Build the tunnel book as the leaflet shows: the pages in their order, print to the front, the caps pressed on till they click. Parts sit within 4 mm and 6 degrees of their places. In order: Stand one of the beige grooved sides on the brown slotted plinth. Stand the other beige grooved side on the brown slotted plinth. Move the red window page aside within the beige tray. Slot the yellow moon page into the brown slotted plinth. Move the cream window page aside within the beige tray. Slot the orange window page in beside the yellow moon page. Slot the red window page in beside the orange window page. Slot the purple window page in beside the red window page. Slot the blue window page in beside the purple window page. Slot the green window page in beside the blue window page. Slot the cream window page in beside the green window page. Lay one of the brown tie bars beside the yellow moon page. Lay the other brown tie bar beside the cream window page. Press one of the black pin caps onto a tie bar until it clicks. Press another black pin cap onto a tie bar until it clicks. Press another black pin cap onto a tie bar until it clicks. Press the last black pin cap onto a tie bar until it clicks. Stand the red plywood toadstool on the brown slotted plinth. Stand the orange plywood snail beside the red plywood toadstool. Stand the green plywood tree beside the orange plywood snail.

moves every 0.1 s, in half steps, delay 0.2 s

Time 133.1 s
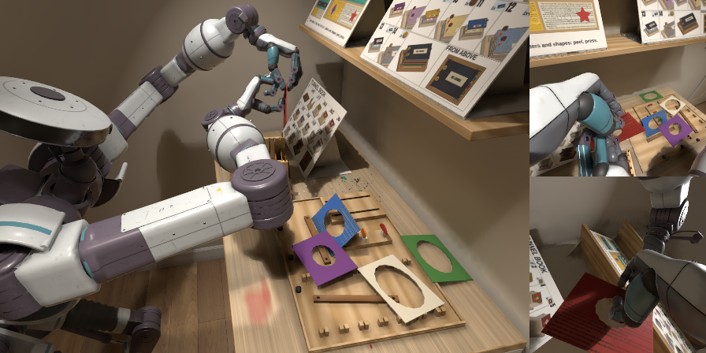C533 R515591528598513514504415552012t525534634i526579635m509555579e497599397 L515581518508586450400504491000t521453653i529436654m506434654e394597580

Rt500499500i500500499m500499500
Ri500501500
Rt500498500
Rt500498500i500502500
Rt500496500i499503500
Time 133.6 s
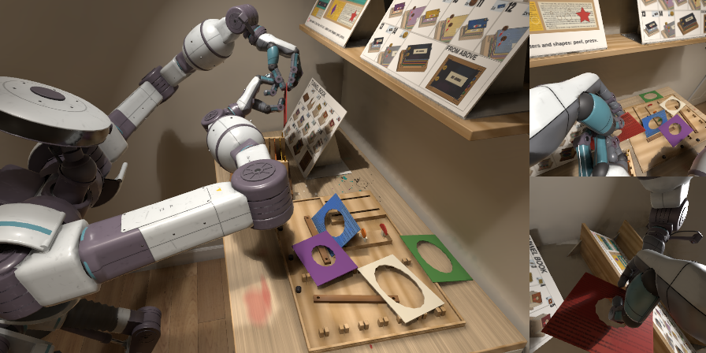C533 R515591528598513514504415552013t525534633i526580635m509555579e497599397 L515581518508586450400504491000t521453653i530436655m506434654e394597580

Rt500494500i499508500m500499506
Rt500494500i499508500m500500507
Rt500497500m500500507
Rm500500508
Rt500501500m500500507
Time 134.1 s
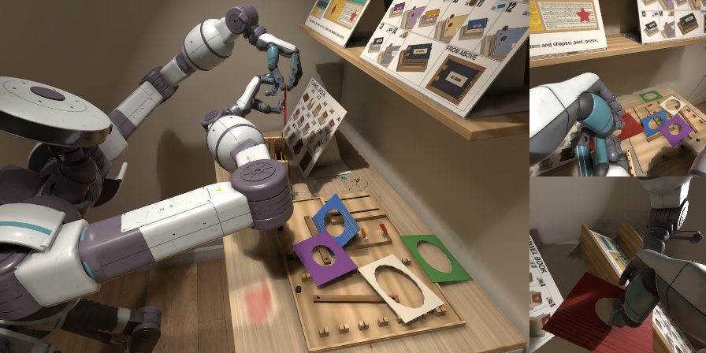C533 R515591528598513514504415552024t524526633i525588635m509554585e497599397 L515581518508586450400504491000t521453653i530436655m506434654e394597580

R496500499
R475496497
R451494494
R428490491e492492520
R420490485500502500500t500499500i500501500e492490520
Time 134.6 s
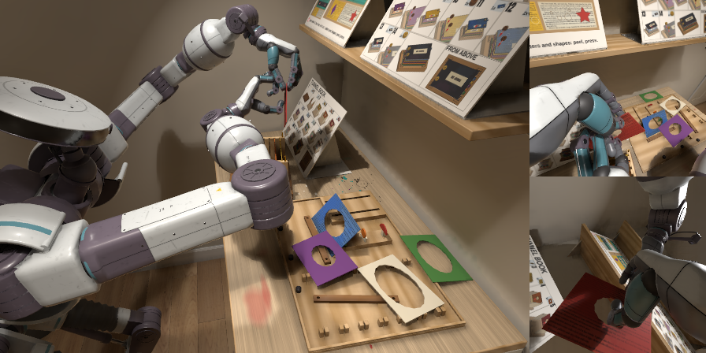C533 R511591528598513514504415552024t524527633i525589635m509554592e497599398 L515581518508586450400504491000t521453653i530436655m506434654e394597580

R430504466500504506500e496498511
R453526445500506517500e506518490
R490548423500506526500e518540460
R519564409501508530500e525556437 L503500497
R533570401502510533500e526562424
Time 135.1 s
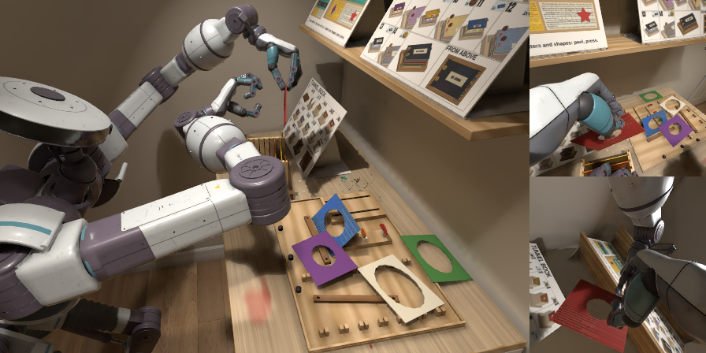C533 R494594518597521512512415552026t524526633i525590635m509554592e498602396 L514581518508586450400504491000t521453653i530436655m506434654e394597580

R533572401502510533500e520562422
R530572402500510532500e515562420
R530572402500510532500e512564415
R533572401500510532500e507564410 Li499509496m500503499
R534572402500510532500e501564406 L498504499502500501500
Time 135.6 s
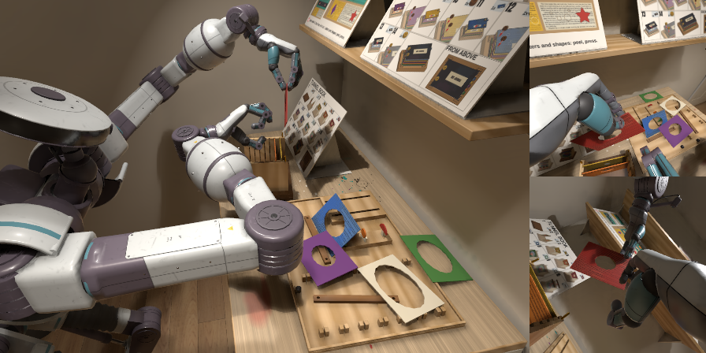C533 R502614492587549507540422549026t524526633i525590635m509554592e503619374 L515580518508586450400504491000t521453653i530436655m506434654e394597580

R534570404502510533500e495560403 L489518496513502499500
R532572403501508535500e488560399 L477540493525502497500
R530572402499508534500e483558396 L462564487538502496500
R532570403500508532500e475550394 L453580483547504495500
R532572403500508532500e469544393 L451588483551504496500
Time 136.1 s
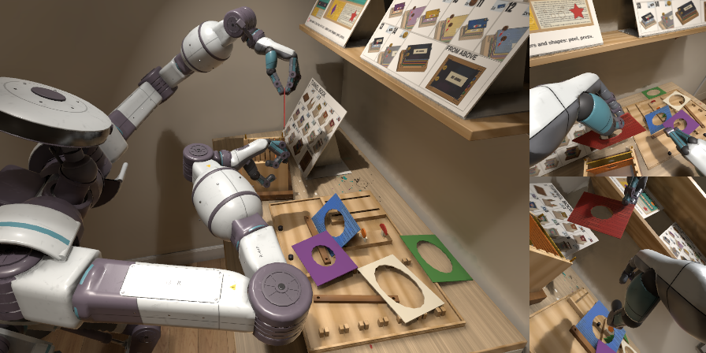C533 R510635465568573502565438544026t524526633i525590635m509554592e501636346 L512587517509592462400507493000t521453653i530436654m506433654e391598581

R532572403500508532500e464542391 L453584483549504496500
R534572404500508532500e457536391 L462568487538502498500
R534572404502508533500e452528393 L476544490526502500500
R532568409501508530500e451522401 L489522496513502501500
R529564417500508528500e454516411 L496508499
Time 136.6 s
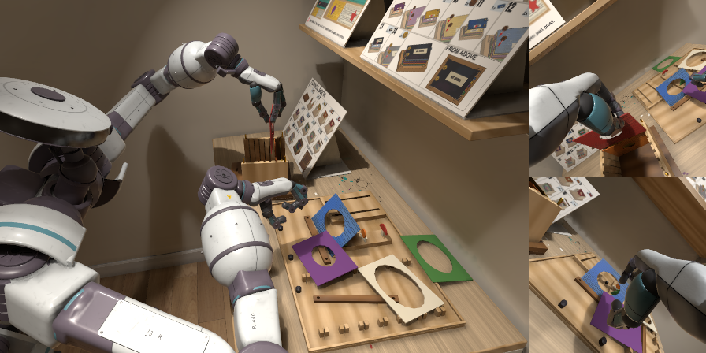C533 R518655438543590498583461539026t524526633i525590635m509554592e490647315 L500608515513599501401513499000t521453653i530436654m506433654e384601582

R521548435500506522500 L499500502502500501500
R515532456501504513500
R506516479502502507500 L500500500
hold
R500500500
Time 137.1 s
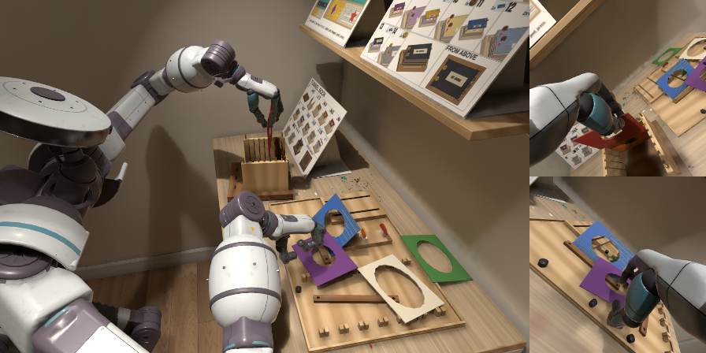C533 R523669420524597497591478534026t524526633i525590635m509554592e481650300 L499610515513599505401513500000t521453653i530436654m506433654e384601582

hold
hold
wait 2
L501502498500498500500
L501506496502494501500
L503510497504490500500
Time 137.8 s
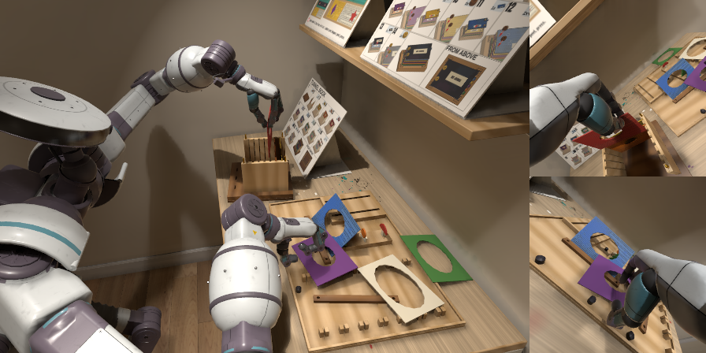C533 R523669420524597497592478534026t524526633i525590635m509554592e481650300 L499610515513599505401513499000t521453653i530436654m506433654e385601582

L503512497504488500500
L501510496502492501500
L501510498502496501500
L500510500
L500510500
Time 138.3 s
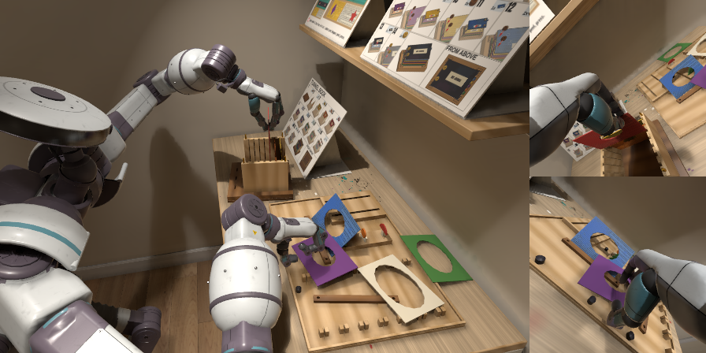C533 R523669420524597497592478534026t524526633i525590635m509554592e481650300 L500613514512599509401512492000t521453653i530436654m506433654e387601582

L500506500
L500504500498500499500
L500504500496500500500
L500506506494500500500
L499508508494500500500
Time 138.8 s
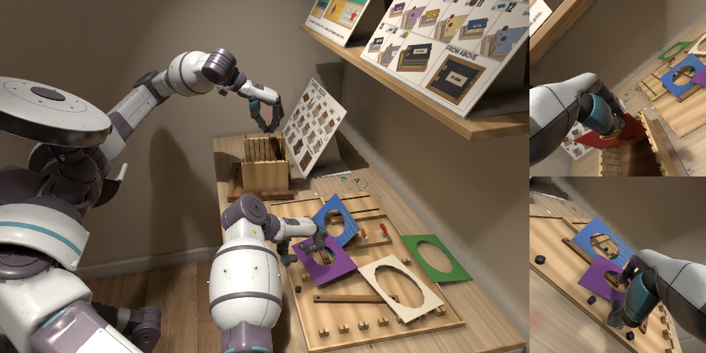C533 R523669420524597497592478534026t524526633i525590635m509554592e481650300 L500615514512599507401512492000t521453653i530436654m506433654e386601582

L500510506
L499510502
L500508500
hold
hold
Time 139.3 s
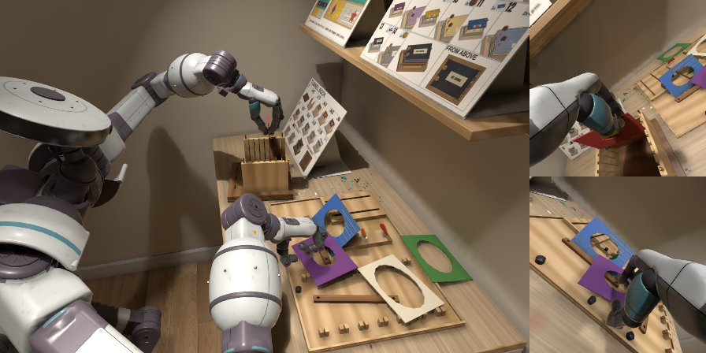C533 R523669420524597497592478534026t524526633i525590635m509554592e481650300 L500617515512599505401512491000t521453653i530436654m506433654e384603583

L500514500
L500528500
L500538500
L500544500
L500550500e484508502
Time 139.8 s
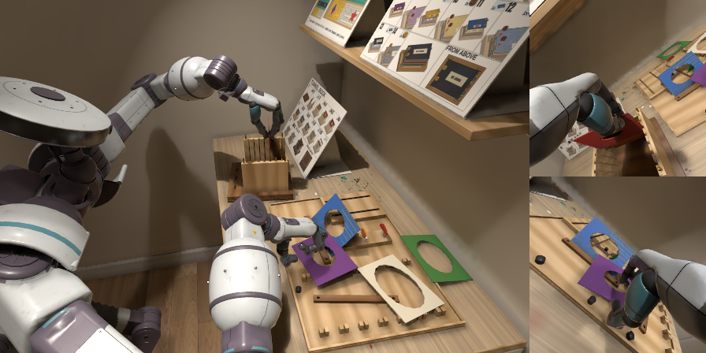C533 R523669420524597497592478534026t524526633i525590635m509554592e481650300 L500623515512599505401512491000t521453653i530436654m506433654e383604583

L500552500
L498546499
L498538499t503487496
L500526500
L500520500t502490497i500506498m500503499
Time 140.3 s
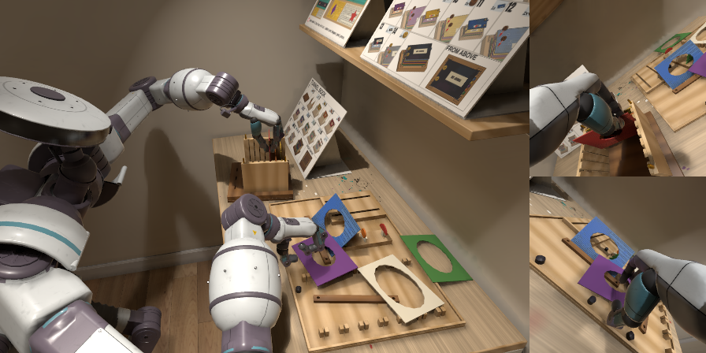C533 R523669420524597497592478534026t524526633i525590635m509554592e481650300 L500635515512599505401512491000t521453653i530436654m506433655e380607583

L500512500t501497499i500502499m500501499
Lt500501500i500499500m500499500
hold
Lt500501500i500499500m500499500
Lm500499500
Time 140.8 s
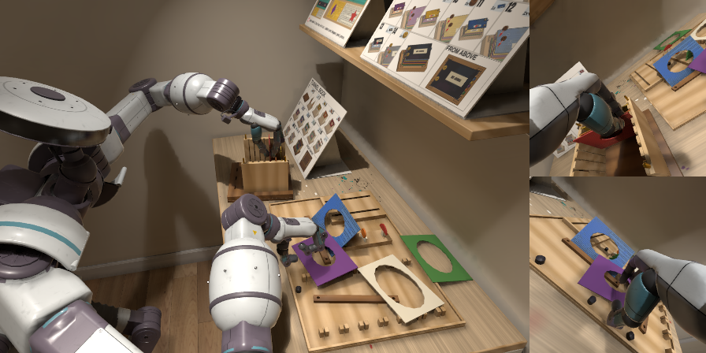C533 R523669420524597497592478534026t524526633i525590635m509554592e481650300 L500638515512599505401512491001t521455653i530434655m506432655e380608583

Lt500503500i500497500m500497500
Lm500497500
Li500496500m500496500
Lt501500500i500495500
Lt500499500
hold
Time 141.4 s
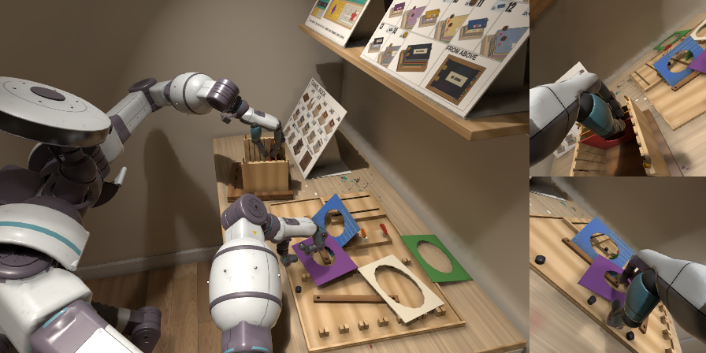C533 R523669420524597497592478534026t524526633i525590635m509554592e481650300 L500638515512599505401512491008t521458653i530431654m506428655e380608583

hold
R502502501
R503506499
R503510499
R504512500
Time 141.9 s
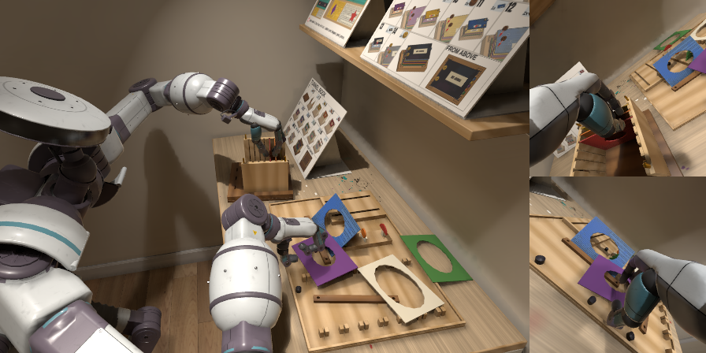C533 R523670420524597497592478534026t524526633i525590635m509554592e481650300 L500638515512599505401512491009t521457653i530427654m506427655e380608583

R504512500
R504512500500498500500
R503510499
R503510499
R503510499
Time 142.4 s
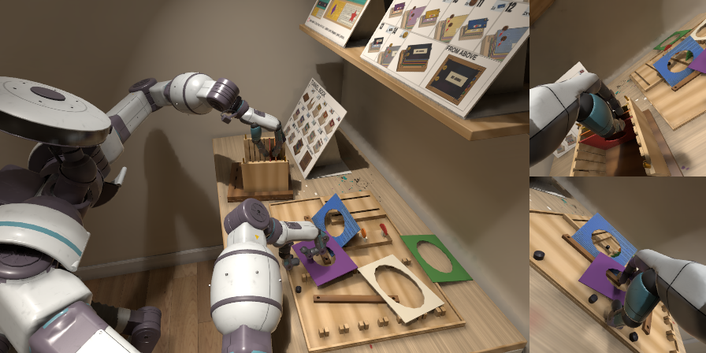C533 R524673420524597497591478535026t524526633i525590635m509554592e480651299 L500638515512599505401512491009t521457653i530427654m506427655e380608583

R503512499
R502510501
R502508501
hold
R500502500
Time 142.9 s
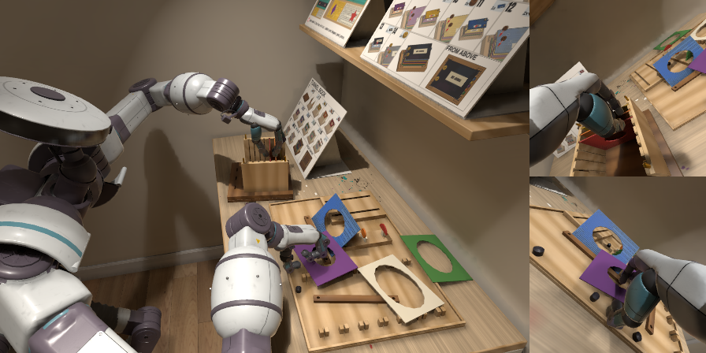C533 R525675420524597498591478535026t524526633i525590635m509554592e479653299 L500638515512599505401512491009t521457653i530427654m506427655e380608583

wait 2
Rt500503500i500497500
Rt500505500i500495500
Rt500505500i500495500
Ri501495500
Rt500502500i501495500
Rt500502500i501495500
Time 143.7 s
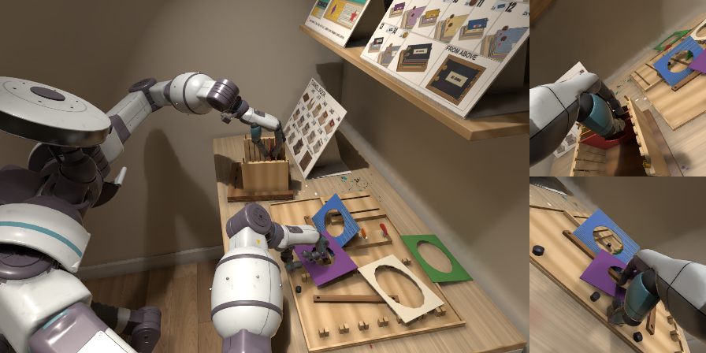C533 R525675420524597498591478535018t524531633i525584635m509554592e479653299 L500638515512599505401512491009t521457653i530427654m506427655e380608583

Rt500502500i501495500
Rt500503500i500499500
Rt500504500
Rt500500499i500498499
Rt500501499i500495498m500500497
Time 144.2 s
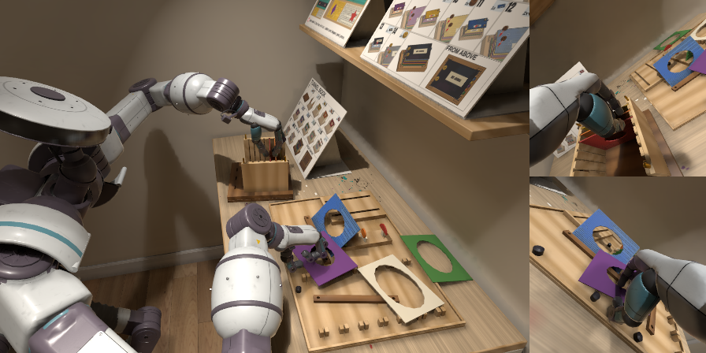C533 R525675420524597498591478535013t524534634i526581636m509554592e479653299 L500638515512599505401512491009t521457653i530427654m506427655e380608583

Rt500503498i501493497m500499496
hold
Rt500505498i501493497m500500496
Rm500500496
Rm500500496
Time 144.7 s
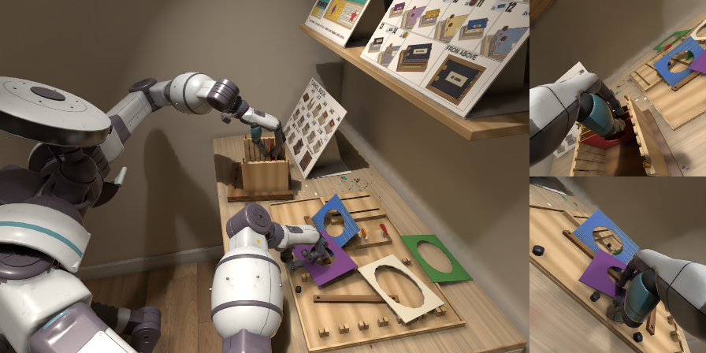C533 R525675420524597498591478535012t524534633i526580636m509554588e479653299 L500638515512599505401512491009t521457653i530427654m506427655e380608583

Rm500500496
hold
Rm500500496
R498496499 L500492500
R496486500m500501497e506488502 L500472500
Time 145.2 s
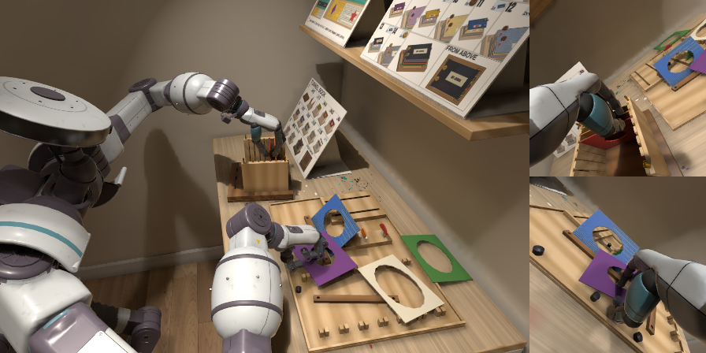C533 R525675420524597498591478535013t524534633i526580636m509554582e479653299 L500638515512599505401512491009t521457653i530427654m506427655e380608583

R496474500e509482504 L503452499500502500500t500503500i500497500m500497500
R498462499e510480506 L505438498496504499500t500507500i500493500m500493500
R498454499e512478509 L519436495488510491500t500510500i500490500m500490500
R499452502e512476507 L539448488477522482500
R503454508503494503500 L554462483470530477500
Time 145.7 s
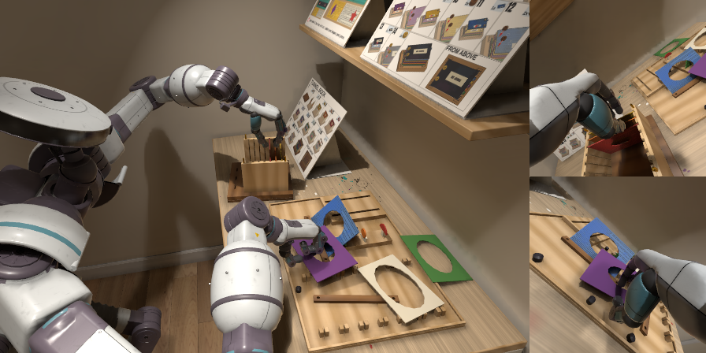C533 R524668420524597498591478535013t524534633i526580636m509555579e481649299 L502625514515599500401515495021t521463653i530421654m505421655e381606583

R509458521510480508500 L560466483465532475500
R514464529515472510500 L563464482463532475500
R515466532519468512500 L564466480463532473500
R517468533521466513500 L564466480463532473500e520512499
R517468533521466513500 L562468484463532475500
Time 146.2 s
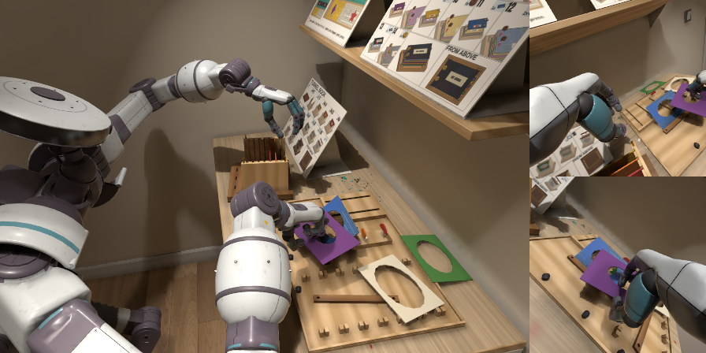C533 R526657426516598510585481549013t524534633i526580636m509555579e482645298 L518614507530589465409537516030t521467653i530417654m505417655e381609583

R517468533521466513500 L562470484465530475500
R516468534521466513500 L563472482465530475500
R516468534520466514500e505502509 L560474485466526476500
R518470535522464515500e510504519 L547482489473520481500
R518468535523464513500 L529490492482514486500
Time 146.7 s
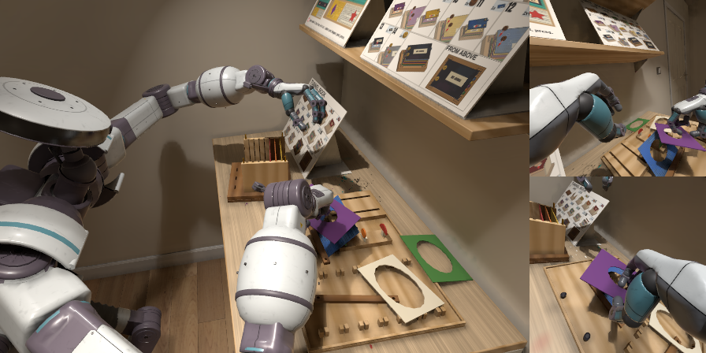C533 R529648436498596529568480571013t524534633i526580636m509555579e482645299 L534604501532566432426562525030t521467653i530417654m505417655e396617581

R518468535523466513500 L512496496
R518466537521466513500
R516470536520466514500 L500500500
R517470539520466514500
R519472540520466514500
